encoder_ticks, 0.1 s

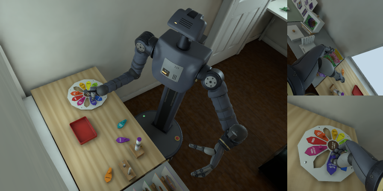R joints -6 10 9 109 -27 -108 113, 349 -434 38, 21 -11 -97, -58 -82 -3, 7, tips 15 36 125, 24 58 126, 6 57 125, -10 40 63, -21 39 57. L joints 23 49 20 118 67 -90 89, 520 349 447, 42 -79 -45, -73 -59 35, 96, tips 15 12 123, 21 -106 124, 4 -106 125, -13 -107 122, -28 -104 102. Torso joints 747. Base. Camera 992 291 1317, -56 -28 -78, -57 81 12
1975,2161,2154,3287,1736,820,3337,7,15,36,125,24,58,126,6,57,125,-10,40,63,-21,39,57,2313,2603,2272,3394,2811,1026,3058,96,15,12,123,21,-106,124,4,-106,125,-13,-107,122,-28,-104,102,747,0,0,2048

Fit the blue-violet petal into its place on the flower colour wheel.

1977,2161,2127,3268,1694,821,3355,0,15,41,123,23,56,125,7,56,125,-10,40,64,-21,39,57,2314,2603,2271,3395,2811,1026,3059,96,15,12,123,21,-106,124,4,-106,125,-13,-107,122,-28,-104,102,747,0,0,2048
